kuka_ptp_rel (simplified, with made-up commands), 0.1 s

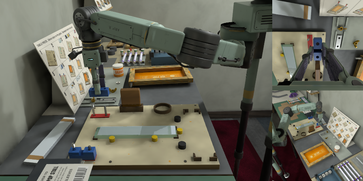R joints -61 106 80 89 74 100 -31, 744 131 118, 0 -1 -100, 0 -100 1, 23. Torso joints 586. Base. Camera 529 888 454, 9 -90 -42, -100 -7 -7

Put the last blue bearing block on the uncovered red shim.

PTP_REL {A1 -0.55, A2 -0.14, A3 0.08, A4 -0.56, A5 0.25, A6 0.09, A7 1.15}
GRIP(13.6)
